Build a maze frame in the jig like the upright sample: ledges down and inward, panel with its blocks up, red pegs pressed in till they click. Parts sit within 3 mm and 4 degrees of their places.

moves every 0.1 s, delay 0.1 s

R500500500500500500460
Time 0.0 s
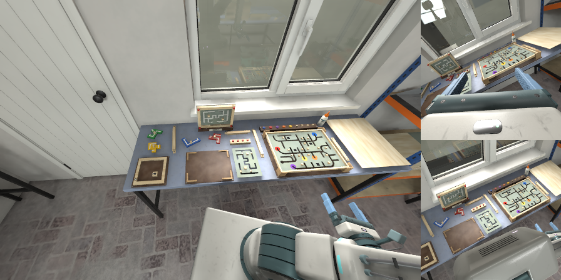C551 R618649297512522597595527482110e608548232

R504503507499499500460
R510508519498498499460
R513514533496497498460
R510518543495496498460
R502519548495496497488
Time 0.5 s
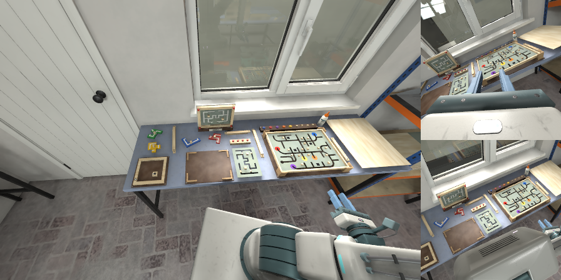C551 R623653309509526596596524485028e613551240

R491519550495496497500
R484519550495496497500
R479519551495496497500
R476519549495496497500e509513539
R472519547494495497500e506513540
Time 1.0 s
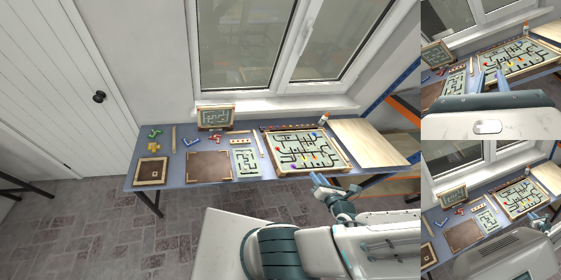C551 R616662333504533594598519490025e618557255

R468519544494495497500
R466520542495496497500
R467521543495496497500
R469521544494496497500
R472521546494495496500
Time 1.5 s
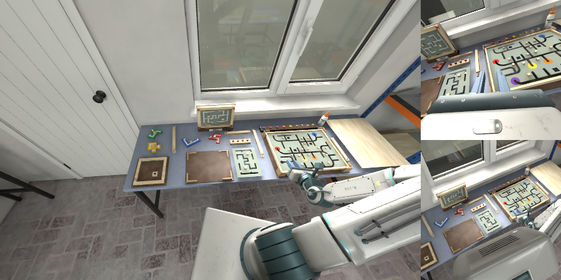C551 R598674358498542591599513497025e619566284

R475522547494496496500
R478522549495496496500e485515544
R480521550495496496500
R481521550495496496500
R482521550494496496500
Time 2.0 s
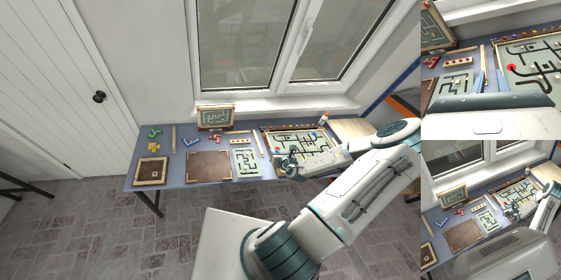C551 R587684381494550587600506503025e612572303

R482522549494496496500
R483521548495496496500e478518533
R486519541496497497500
R490517530497498497500
R494511517
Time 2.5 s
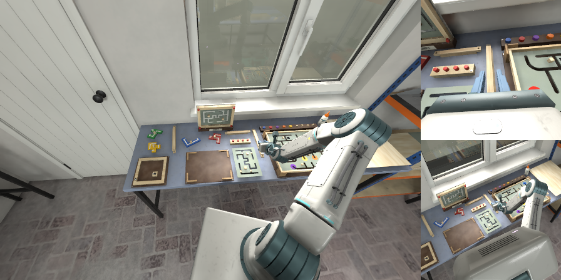C551 R578695405492558581600500509025e599582323

hold
R501500501500500500500
hold
R500500500
R499503503
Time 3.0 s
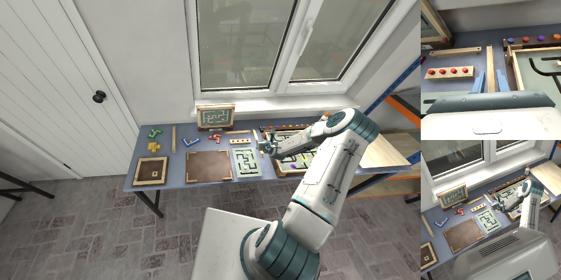C551 R578696407492558581600500510025e598583324

R499508507
R499512510
R498513511
R499512509501501501500
R499511507
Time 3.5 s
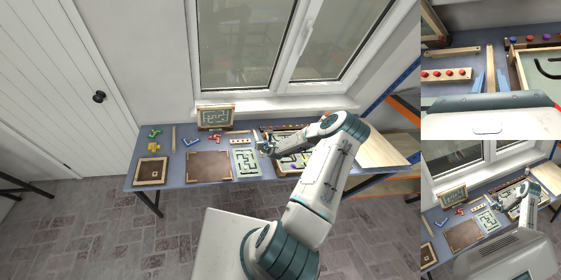C551 R577701411492558581600500510025e597587327

R500507504500500500500
hold
hold
R500500500500500500474
hold
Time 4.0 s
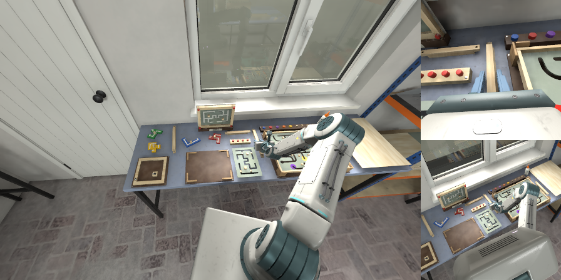C551 R577703413492558581600500509018e597591328

R500500500
hold
R500498500
R500490500
R500481499
R496474496500498500500e501478491
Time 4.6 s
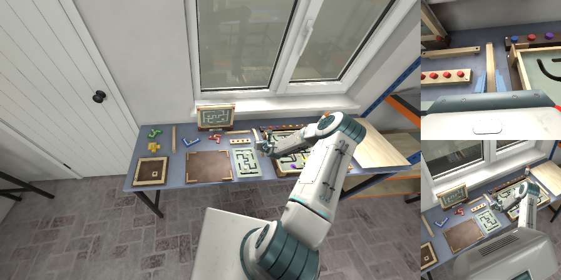C551 R577701413492558581600500509017e597590328

R489474492500494500500e504478488
R479478485500489500500e508482486
R470485479500484500500e511488485
R465491474499481500500e514494485
R463496472499480500500
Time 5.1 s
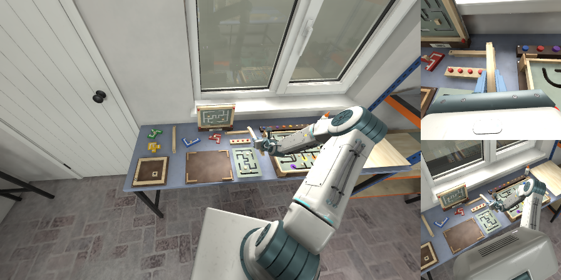C551 R566690404476559577595500530017e600579321

R462498471500479500500
R461499470500479500500
R462499470499479500500
R462499470499479500500e515509490
R462500470500479500500e516511490
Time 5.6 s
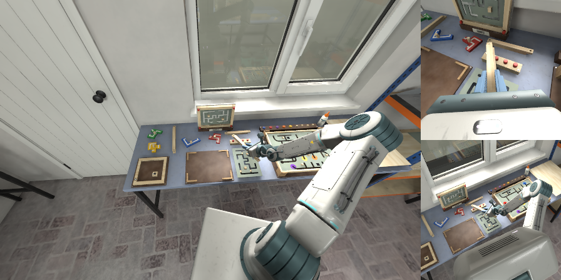C551 R546690389451560563579499562017e606580316

R462500469500479500500e516515491
R463499469499480500500e517519490
R463499469499480500500e515519492
R464499469500479500500e504511500
R464500469500479500500
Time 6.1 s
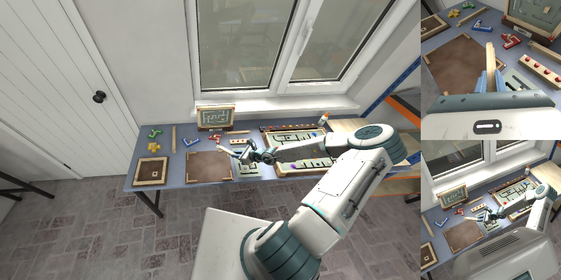C551 R529690375434560544555499584017e612587313

R463500469500479500500
R464500468500479499500
R464499468500479499500
R465500468500480499500
R466502469500480499500
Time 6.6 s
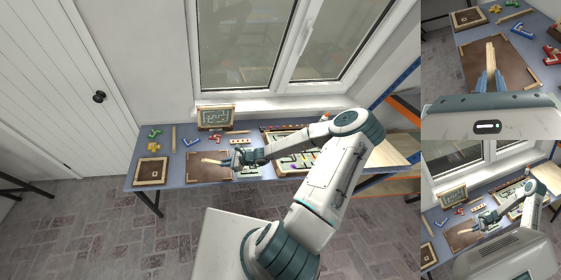C551 R511689359423561517521499598017e600581322

R468506470500480500500
R473510475500483500500
R480514481500488500500
R489516489500493499500
R495515495
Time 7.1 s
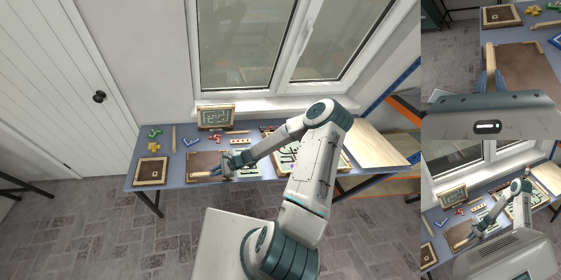C551 R497695346422562495492499600017e583582333

R499509499
hold
hold
hold
R498499502
R496500504499500501500
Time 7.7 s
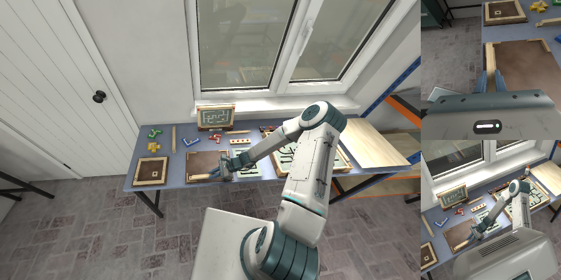C551 R497698345422562494492499600017e583584334

R496503503
R498507501
R500507500
R500506500
R498504500
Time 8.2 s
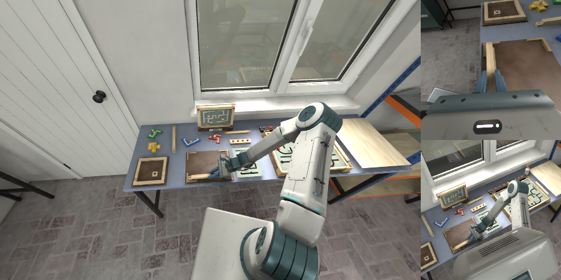C551 R495700346421561494492500600017e582587336

R497503500
R498503500500500502500
R500504499500500503500
R501504498500500503500
R502502498500500502500
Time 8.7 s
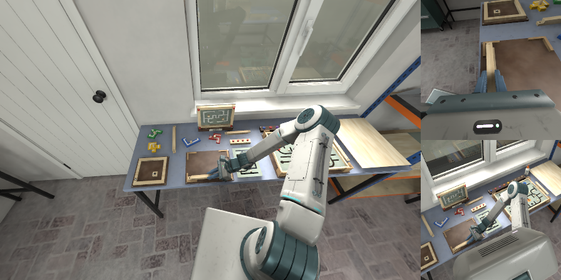C551 R495702346420559494492499600017e584591336

R501501498
R501500498
hold
R501500499
hold
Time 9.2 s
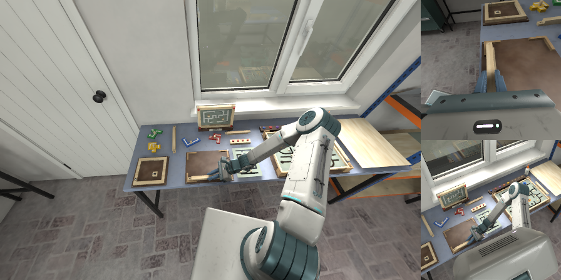C551 R495702346419558494492499600017e585592336

hold
R501500499500500500510
R501500499500500500509
hold
hold
R499496500
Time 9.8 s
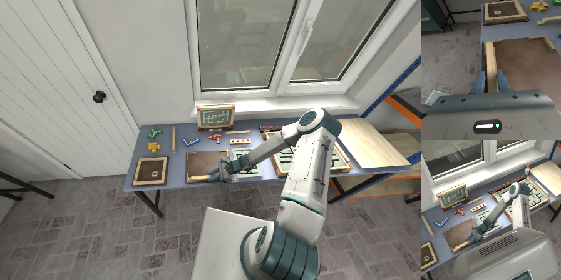C551 R495702345419558494492499600026e585592336

R499488500
R496481504500502500500
R492478510499506500500
R485481517500511500500
R477487524500515500500
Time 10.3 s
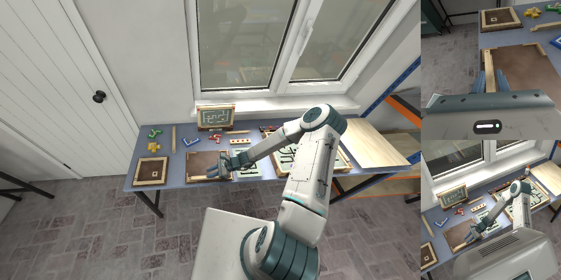C551 R493695348419558498498500600026e585587334

R476494525500516501500
R479497521500513501500e554590477
R485497518500511501500e546599471
R487496519501511500500e524585476
R482498523501514500500e504573485
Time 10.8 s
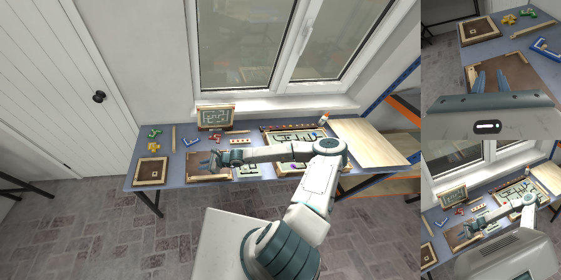C551 R482692360421558518523500597026e606625324

R477500529501517500500e487568493
R474500532500520501500e476558501
R473500532500520501500e469542508
R473500531500520501500e465529514
R473500531501520501500e462518518
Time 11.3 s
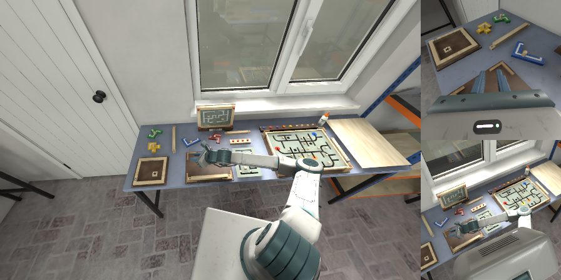C551 R471692373429558540549501587026e598647324

R473500531501520500500e459510521
R473500530501520500500e456502524
R473500530500520500500e453495525
R473500530501520501500e451488526
R473499530501520500500e448482525
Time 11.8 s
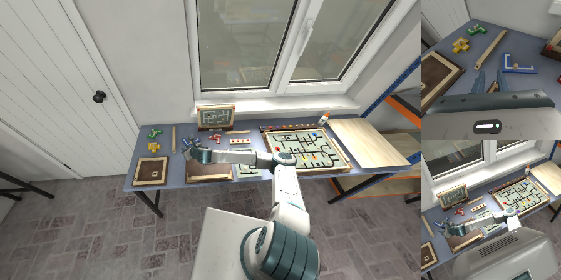C551 R458692389447557562577501564026e578651334

R474501529501519500500e445479523
R474500529500519500500e443477519
R475502529500520500500e440476515
R475503528501519500500e439478510
R475505526501518500500e439488503
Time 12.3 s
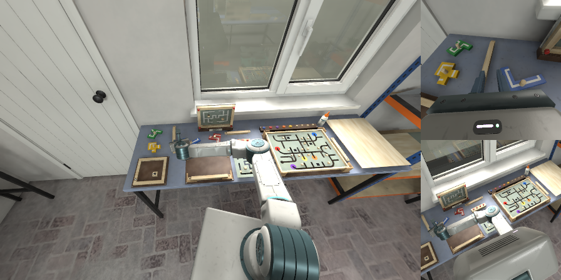C551 R445693404471557577594501534026e550641345

R480507521501515500500
R486509515500511500500
R493507509500506500500
hold
hold
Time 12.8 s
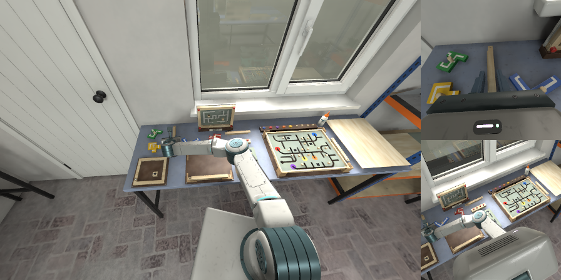C551 R437696413487556582599501514026e528640344

R500500499500500500500
hold
R499504504
R499509511
R500513514e490501499
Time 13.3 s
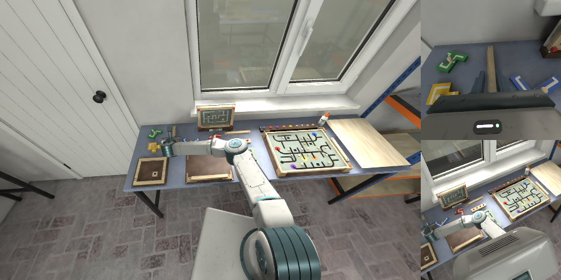C551 R437697414487556582599501514026e527640344

R500514513e490498499
R499512510e489497499
R499511507
R500507504
R500503501
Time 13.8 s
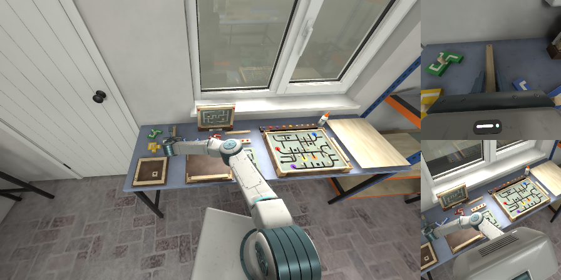C551 R437703419487556582599501514026e522640343

hold
R500500500
R500500500500500500474
hold
hold
hold
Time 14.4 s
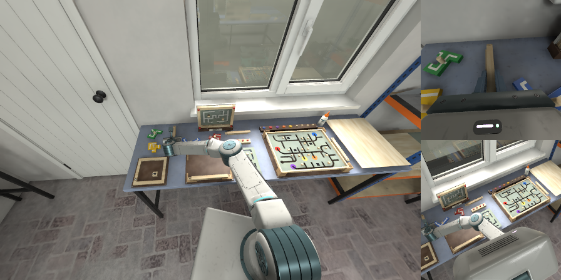C551 R436704420487556582599501514017e522640343

hold
R500493500
R500485500
R502477499500499500500
R505474497500496499500
R511476495500492499500
R517482492500487500500
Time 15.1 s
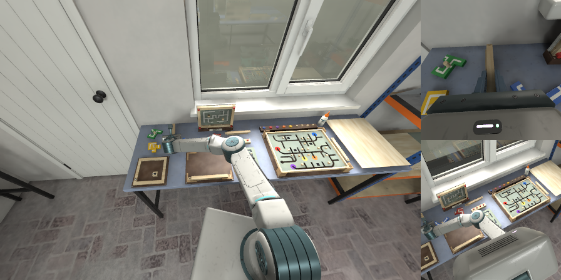C551 R438694419485556581598501518017e529634346

R521489489499483500500
R523493486499481500500
R524497485499480500500
R524499485500480500500
R524500485499480500500
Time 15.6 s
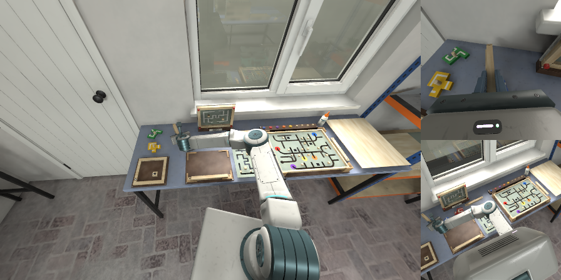C551 R448690413461557573588501547017e554627347

R524500484499480500500
R525499484499480499500
R525499484500480499500
R525499485500480500500
R525500484499480500500
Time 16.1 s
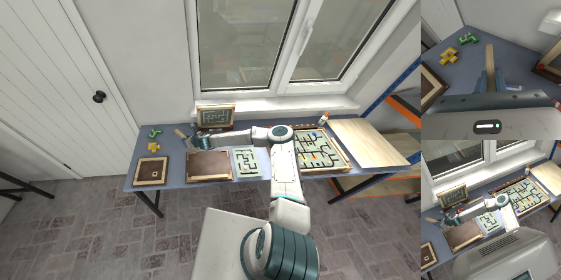C551 R461690405439557555567500574017e573618344

R526500484499480499500
R526499484500480499500
R526499484500480500500
R526499484499480500500
R526500484499480499500
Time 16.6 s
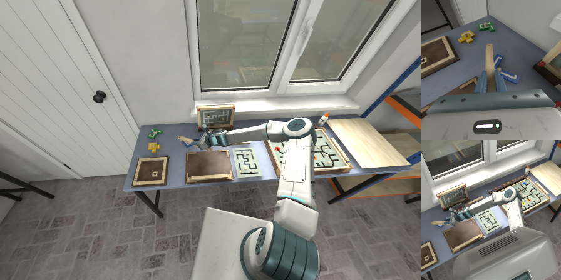C551 R473689397425558533540500592017e580606341

R527500484500480499500
R527502483500480500500
R526504484500480500500
R522509485500482499500
R518513488500486499500
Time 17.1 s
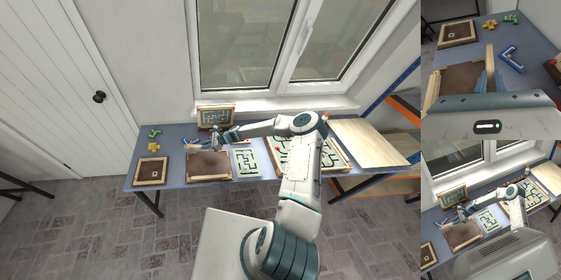C551 R486690389419558505506499600017e582598339

R511515493500492500500
R505516497499496500500
R501511499
R500505500
hold
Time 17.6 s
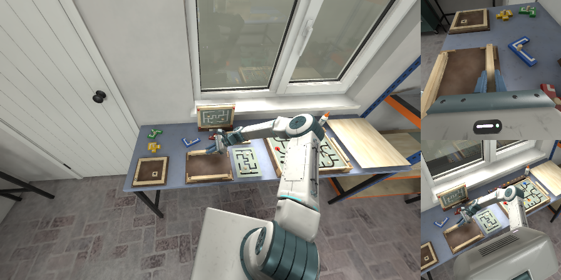C551 R492697386419559493492500600017e581602340

hold
R500504499
R500507499
R500508499
R500506500501500500500
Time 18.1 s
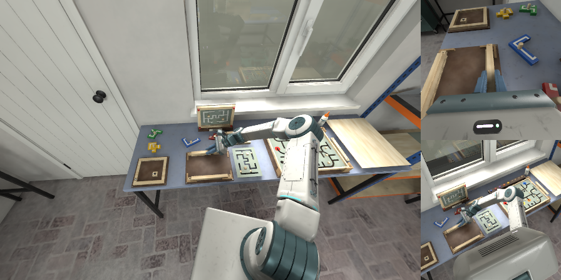C551 R492699385419559493492500600017e581604340

R499504500
R497503500
R497503500500500502500
R498504500499500503500
R499504501499500503500
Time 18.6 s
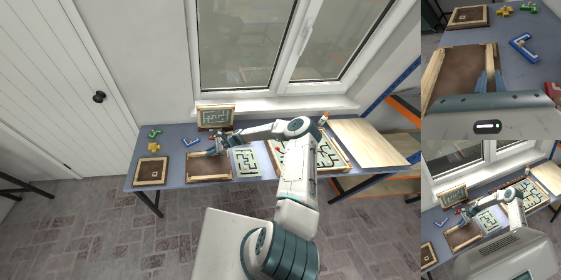C551 R491701385419558494492499600017e581606340

R500503502500500502500
R500502502
R500501503
hold
hold
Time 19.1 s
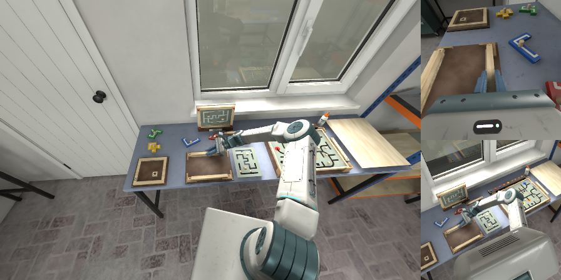C551 R492702386417555493492500600017e581609340

hold
R500500500500500500500
hold
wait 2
R500500500500500500510
R500500500500500500509
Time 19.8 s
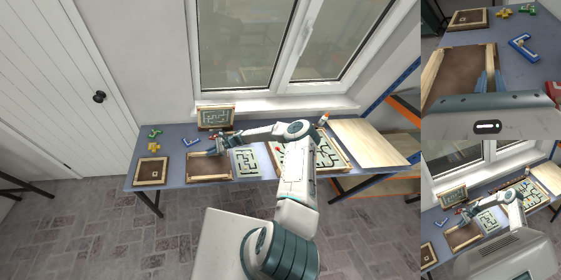C551 R492702386417555493492500600017e582609340

hold
hold
hold
R500496501
R500491501
R500485501
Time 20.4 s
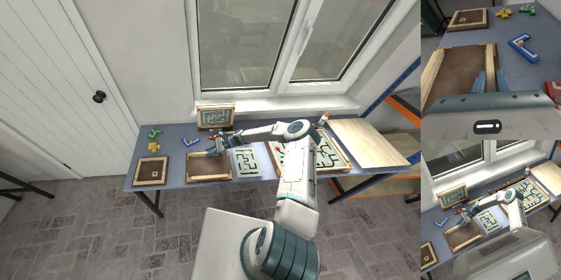C551 R492701386417555493492500600026e582609340

R500482500
R499479500
R499478499
R500478499
R500479499
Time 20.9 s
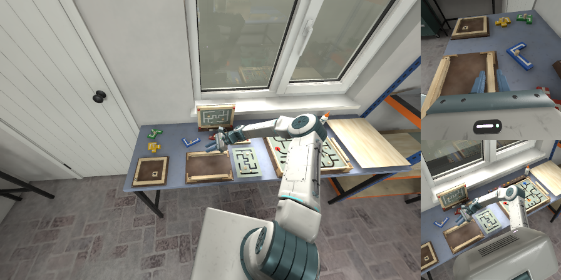C551 R491690386417556494492500600026e582599339

R500482500
R500485500
R500491500
hold
hold
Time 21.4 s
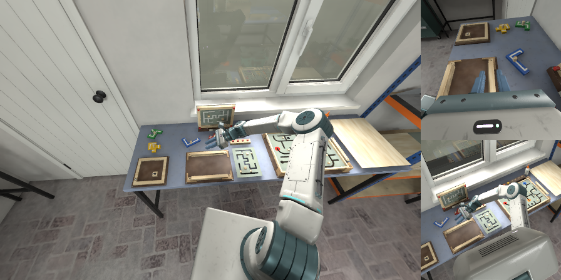C551 R491684386417555493492500600026e582594338

R500500500
B500500496
B500500489
B500500477
R501500500 B500500465
R502500500 B500500455
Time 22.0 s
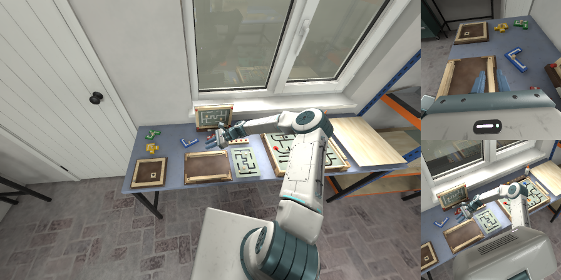C551 R491684386417555493492500600026e584594337

B500500447
B500500440
R501500501 B500500433
B500500426
B500500421
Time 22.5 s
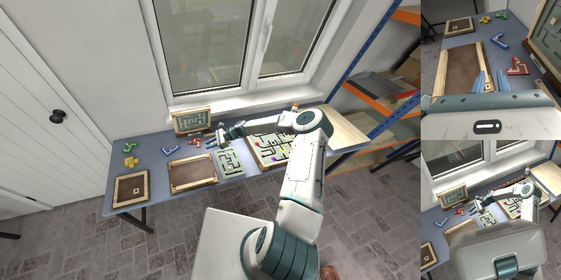C551 R492684386417555493492500600026e585594336

B500500417
B500500414
B500500413
B500500413
B500500415
